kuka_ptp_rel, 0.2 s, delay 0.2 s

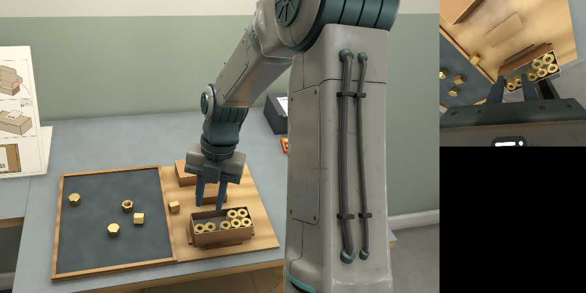R joints 12 35 12 113 -2 44 27, 487 0 888, -18 10 -98, -46 -89 0, 31. Torso joints 534. Base. Camera -36 171 1509, 72 -25 -65, -25 -96 9

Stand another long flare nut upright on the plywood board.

PTP_REL {A1 -0.28, A2 1.25, A3 0.00, A4 -1.49, A5 4.05, A6 1.42, A7 4.48}
